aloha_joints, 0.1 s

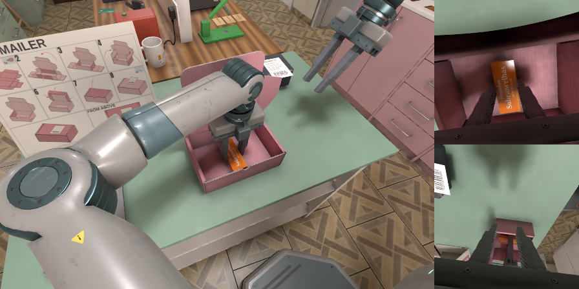R joints 117 60 -103 112 -60 70 -29, 548 -236 180, 9 46 -88, -98 20 1, 40. L joints 95 19 -93 103 94 -87 72, 560 18 26, 0 0 -100, -20 -98 0, 43. Torso joints 535. Base. Camera 305 245 552, 48 -32 -82, -56 -83 0
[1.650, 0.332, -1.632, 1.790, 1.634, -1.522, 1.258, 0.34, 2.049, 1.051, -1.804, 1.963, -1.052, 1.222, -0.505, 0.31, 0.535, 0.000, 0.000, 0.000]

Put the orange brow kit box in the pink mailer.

[1.639, 0.332, -1.638, 1.790, 1.622, -1.515, 1.258, 0.48, 2.049, 1.051, -1.804, 1.963, -1.052, 1.222, -0.505, 0.31, 0.535, 0.000, 0.000, 0.000]
